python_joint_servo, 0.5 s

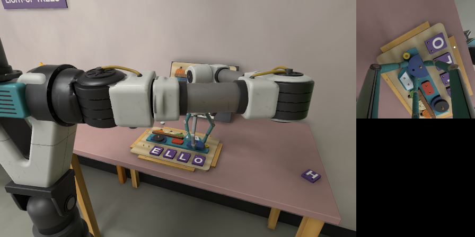R joints 98 85 -101 114 -93 84 99, 402 -385 39, -1 0 -100, -35 94 0, 49, tips 0 -30 199, 28 16 199, -26 15 199. Torso joints 292. Base. Camera -341 -427 546, 87 14 -47, 15 -99 -1
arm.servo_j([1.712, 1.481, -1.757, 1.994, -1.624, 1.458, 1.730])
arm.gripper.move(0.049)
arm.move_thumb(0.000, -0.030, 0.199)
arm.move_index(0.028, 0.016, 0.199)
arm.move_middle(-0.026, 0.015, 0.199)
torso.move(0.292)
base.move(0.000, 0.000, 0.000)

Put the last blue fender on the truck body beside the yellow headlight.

arm.servo_j([1.697, 1.482, -1.763, 1.996, -1.640, 1.435, 1.733])
arm.gripper.move(0.034)
arm.move_thumb(0.000, -0.026, 0.199)
arm.move_index(0.021, 0.011, 0.197)
arm.move_middle(-0.019, 0.013, 0.197)
